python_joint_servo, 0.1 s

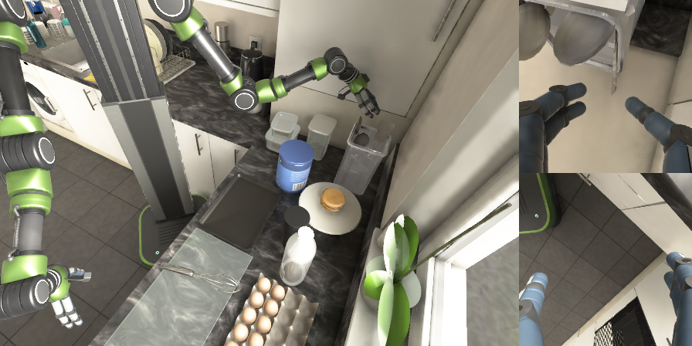R joints 0 39 37 0 -116 0, 600 -220 36, 0 0 -100, 100 0 0, 126, tips 0 -75 146, 12 74 147, -12 74 147. L joints 76 26 92 2 -65 -102, 336 861 317, 76 36 -54, -56 78 -28, 42, tips 0 31 145, 12 -29 147, -12 -29 147. Torso joints 816. Camera 985 186 873, -63 23 -75, 30 95 4
right.servo_j([0.001, 0.683, 0.638, -0.001, -2.019, -0.001])
right.gripper.move(0.126)
right.move_thumb(0.000, -0.075, 0.146)
right.move_index(0.012, 0.074, 0.147)
right.move_middle(-0.012, 0.074, 0.147)
left.servo_j([1.332, 0.460, 1.609, 0.035, -1.133, -1.777])
left.gripper.move(0.042)
left.move_thumb(0.000, 0.031, 0.145)
left.move_index(0.012, -0.029, 0.147)
left.move_middle(-0.012, -0.029, 0.147)
torso.move(0.816)

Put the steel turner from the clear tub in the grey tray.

right.servo_j([0.000, 0.684, 0.636, -0.001, -2.018, 0.000])
left.servo_j([1.311, 0.506, 1.472, 0.042, -1.057, -1.781])
left.gripper.move(0.035)
left.move_thumb(0.000, 0.027, 0.145)
left.move_index(0.012, -0.024, 0.147)
left.move_middle(-0.012, -0.024, 0.147)
